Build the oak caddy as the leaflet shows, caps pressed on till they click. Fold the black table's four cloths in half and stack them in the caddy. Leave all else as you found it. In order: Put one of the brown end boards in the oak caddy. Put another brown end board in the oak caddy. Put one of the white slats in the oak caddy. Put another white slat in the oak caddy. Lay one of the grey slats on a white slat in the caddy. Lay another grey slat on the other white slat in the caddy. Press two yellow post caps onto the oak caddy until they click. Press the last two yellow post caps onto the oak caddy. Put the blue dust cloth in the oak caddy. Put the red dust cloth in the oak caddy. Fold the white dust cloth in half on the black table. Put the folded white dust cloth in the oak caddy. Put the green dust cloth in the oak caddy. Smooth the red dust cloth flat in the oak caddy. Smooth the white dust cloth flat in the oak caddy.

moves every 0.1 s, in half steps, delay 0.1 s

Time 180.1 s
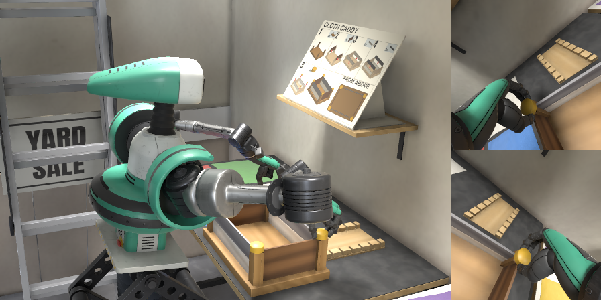C520 R569679584499600500592501539028t514525624i526568626m506569625r490542556l478542551e542610491 L539679658500600500408500461028t515475624i524432625m507431625r490457556l478458551e450637703

hold
hold
R500498500 L498498501
R500496500 L498496501
hold
hold
Lt503462484m499519492
hold
hold
R497498499 L497498499
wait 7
Rt503528491i497485496m499486495 Lt502472491i498514496m499514495
Rt501508498i499496499m500496499 Lt500492498i499504499m500504499
Rt500499500i500501500m500501500 Lt500501500i500499500m500499500
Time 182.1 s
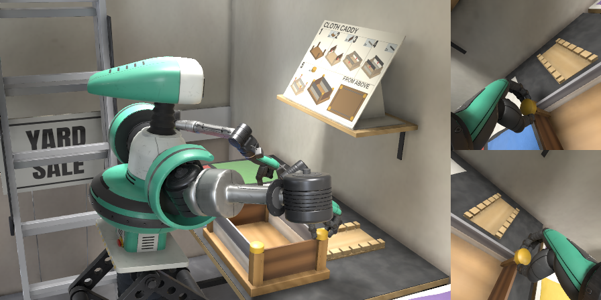C520 R569679584500600500592500539029t515525624i526568626m506569625r490542556l478542551e542610491 L539679657500600500408500461029t515475624i524432625m506431625r490457556l478458551e450637703

Rt500499500i500501500m500501500 Lt500501500i500499500m500499500
Rt500499500i500501500m500501500 Lt500501500i500499500m500499500
Rt500498500i500502500m500502500 Lt500502500i500498500m500499500
Rt500494499i500505499m500506499r500499502l500499501 Lt500507500i499494500m500495500r500501502l500501501
Rt500490500i499511499m500512499r500499504l501498503 L500500500t500511500i499488500m500488500r500502503
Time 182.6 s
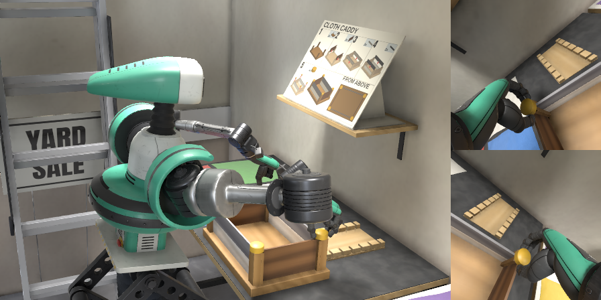C520 R569679584500600500592500540034t515522624i526571626m506572626r490542556l478542551e542610491 L539678657500600500408500461034t515478624i525429625m507428625r490457556l478458551e450637703

R500500500i498509500m500510500l501498506 Lt500508500i499491500m500490500r500503505l500502505
Rt500496500i498505500m500504500r500499506l500499503 Lt500504500i500496500m500496500r500501506l500501503
Ri499500500l500500502
Rm500498500r500499505l500500502 Li500501500r500500504l501501503
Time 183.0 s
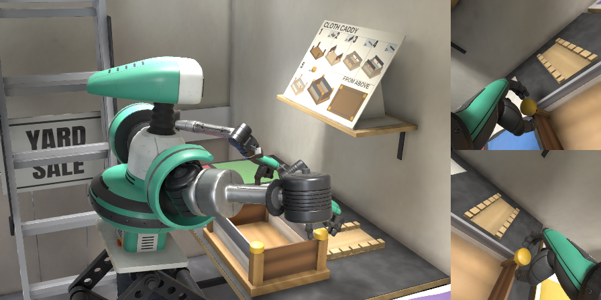C520 R569679584500600500592500540054t514513624i524581625m506582625r490541561l478540556e542610491 L539679657500600500408500461054t515487624i524419625m507418625r490460561l478460555e450637703

Rr500500502
Rr500500502 Lt500499500
R500496500l501500501 L500498500r500500501l500500502
R500484500l501500501 L500492500
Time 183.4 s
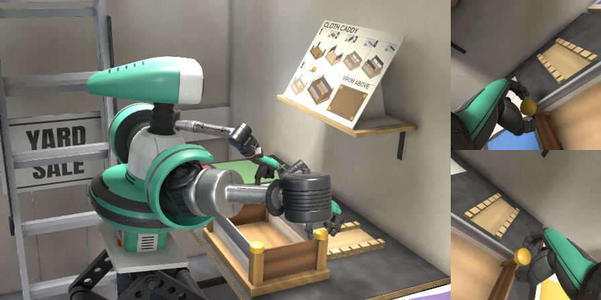C520 R569679584500600500592500540052t514513624i524581625m506580625r490540565l478540558e542610491 L539679657500600500408500461053t515487624i524419625m507419625r490460565l479461558e450637703

R500470500 L501484502
R501456502l500499501 L498476501
R498448508 L498470501
R489458534503502501500 L499466503
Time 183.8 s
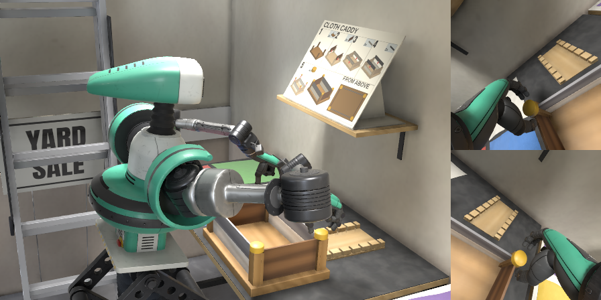C520 R569673584500600500592500540052t514513624i524580625m506580625r490540566l479540559e541608490 L539675658500600500408500461052t515487624i524419625m507419625r490460566l478461559e450636703

R481478556 L500466504
R479492569503502501500e528472567 L498474517497502499500
R479496573504502503500e527476572 L497482527
R476496573505502502500e522480572 L494488535496502497500
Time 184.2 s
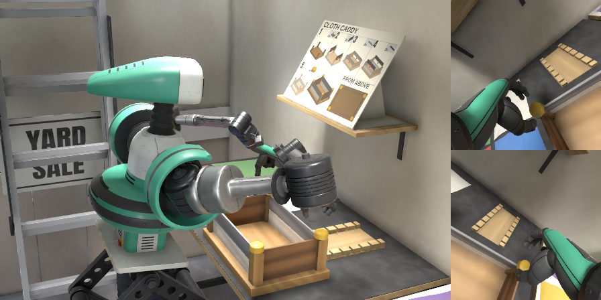C520 R566667595499600502592500538052t514513624i524580625m506580625r490540566l478539559e545603499 L538669659500600499408500461052t515487624i524419625m507419625r490460566l478461559e449634704

R476498571 L493494536496502497500
R477498570504500500500 L493498536495502498500
R477498570505502502500 L493500536495502498500
R477498570505502502500 L494500538496502497500
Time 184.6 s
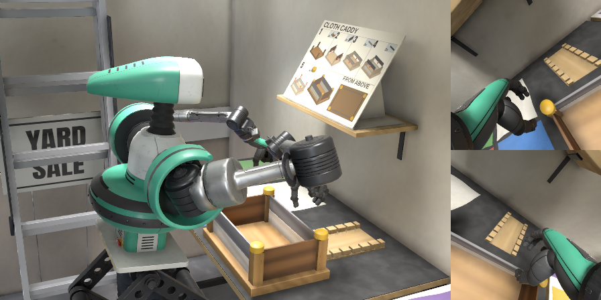C520 R560667611498600504593500537052t514513624i524580625m506580625r490540566l478539559e549599516 L537667667501600496407500463052t515487624i524419625m507419625r490460566l478461559e442632705

R478498572505502502500 L494498538496502497500
R477498570 L494496538495500498500
R477498570504502500500e497494568 L494498538495500498500
R477498570504502500500 L494498535496502497500
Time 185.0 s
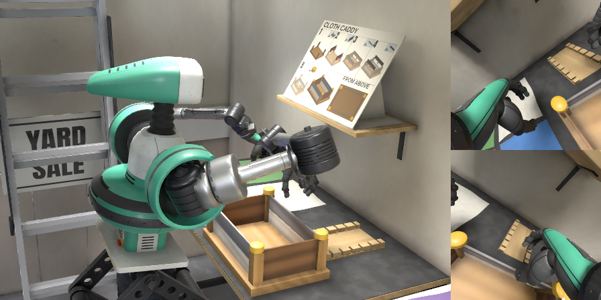C520 R555667626497600507593500536052t514513624i524580625m506580625r490540566l478539559e551599531 L536667675503600493407500464052t515487624i524419625m507419625r490460566l478461559e434631705

R479498569505502502500 L494498535497502499500
R481496561 L494498531497502499500
R485498547503500501500 L496498525497502499500
R490498531503500501500 L498498517
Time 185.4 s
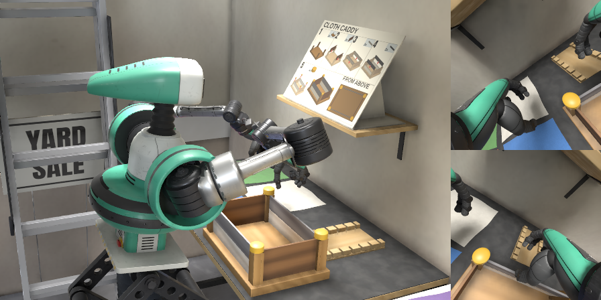C520 R551666641496599510594500535052t514513624i524580625m506580625r490540566l478539559e549599546 L535667682504599490406500465052t515487624i524419625m507419625r490460566l478461559e429629704

R492498518 L499498510499500498500
R496500509
R499500503
hold
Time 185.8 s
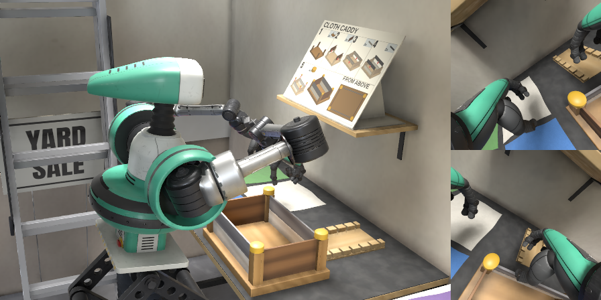C520 R549666646496599511594500535052t514513624i524580625m506580625r490540566l478539559e548600550 L534666685505599489406501466052t515487624i524419625m507419625r490460566l478461559e427629704

hold
hold
B497504500
B493510500
B489517500
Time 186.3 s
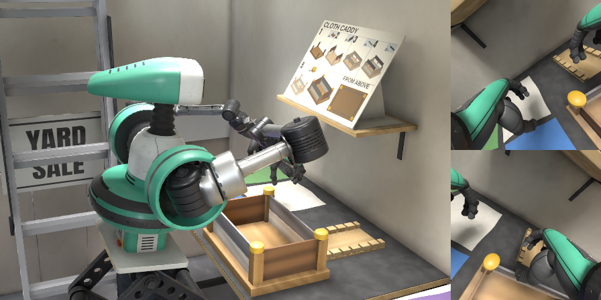C520 R548666646495599512594500535052t514513624i524580625m506580625r490540566l478539559e547600551 L534666685504599489406500466052t515487624i524419625m507419625r490460566l478461559e426629705

B485523500
B481529500
L497500502 B478533500
B476535500
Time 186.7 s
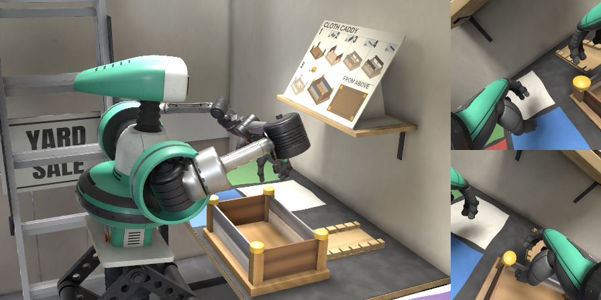C520 R537666654495599511594500535052t514513624i524580625m506580625r490540566l478539559e538600557 L523666693504599489406500466052t515487624i524419625m507419625r490460566l478461559e417629711

B475537500
B474538501
B474538501
B476536500
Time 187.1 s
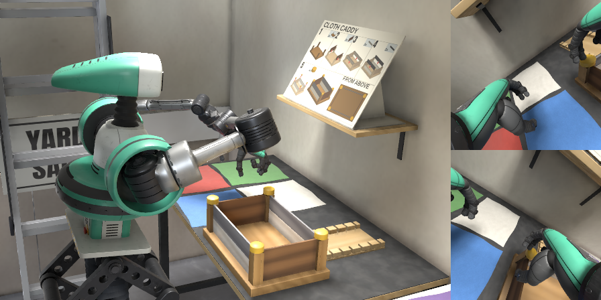C520 R520666665496599511594500535052t514513624i524580625m506580625r490540566l478539559e521600567 L505666703505599489406500465052t515487624i524419625m507419625r490460566l478461559e400629721

B478533500
B480529500
B483525500
B488519500
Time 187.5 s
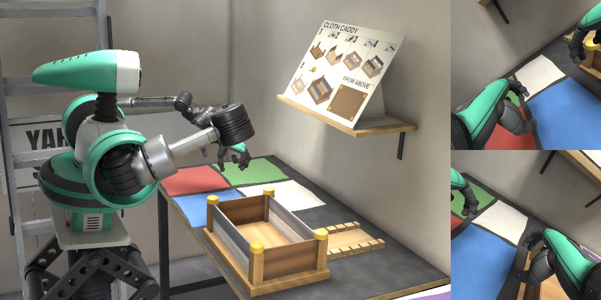C520 R505666674496599511594500535052t514513624i524580625m506580625r490540566l478539559e506600577 L491666713505599489406501465052t515487624i524419625m507419625r490460566l478461559e385629731

B492512500
B496505500
hold
hold
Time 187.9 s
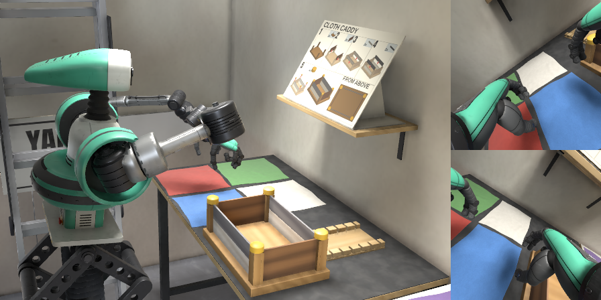C520 R501666677496599511594500535052t514513624i524580625m506580625r490540566l478539559e500600581 L486666716505599489406501465052t515487624i524419625m507419625r490460566l478461559e379629735

hold
hold
hold
hold
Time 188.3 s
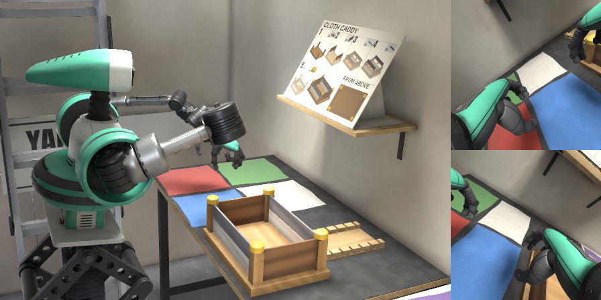C520 R501666677496599511594500535052t514513624i524580625m506580625r490540566l478539559e501600581 L487666715505599489406500465052t515487624i524419625m507419625r490460566l478461559e380629734

hold
R502510499 L502508499
R500522500 L500520500
R499536498 L500536500
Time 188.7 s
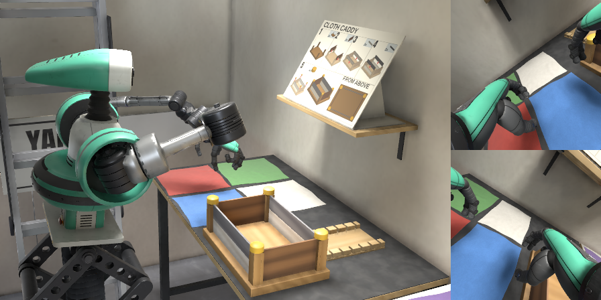C520 R501668677495599511594500535052t514513624i524580625m506580625r490540566l478539559e501600581 L487668715505599489406500465052t515487624i524419625m507419625r490460566l478461559e379629734

R499548498 L502548499
R500558500501500497500 L502556499
R500562500 L502560499501500497500
R499564498 L502562499
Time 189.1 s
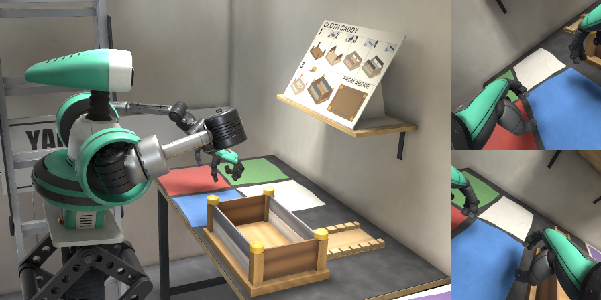C520 R501679677496599512594499535052t514513624i524580625m506580625r490540566l478539559e502605583 L487679715505599489406501465052t515487624i524419625m507419625r490460566l478461559e379631734

R501564497 L501562497
R499564498 L502562499
R500564500501500497500 L502562499
R502566499 L502562499
